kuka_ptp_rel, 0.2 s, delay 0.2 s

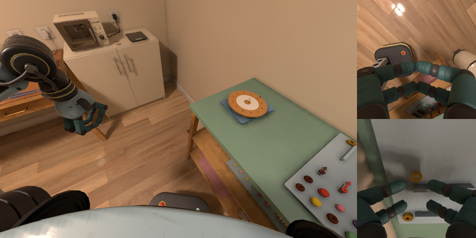R joints 88 96 -90 60 98 -86 -161, 323 -695 23, 9 7 -99, -58 82 1, 29, tips 19 -23 109, 19 23 109, -19 23 109, -19 -23 109. L joints 121 89 -101 134 -75 103 37, 324 312 122, 0 0 -100, 98 -17 0, 0, tips 19 6 109, 19 -7 108, -19 -6 109, -19 7 109. Torso joints 563. Base. Camera 126 7 455, 60 6 -80, 11 -99 0

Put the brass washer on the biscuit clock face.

R: PTP_REL {A1 -0.34, A2 -0.06, A3 -0.32, A4 -0.03, A5 0.35, A6 0.56, A7 -0.06}
R: GRIP(29.0)
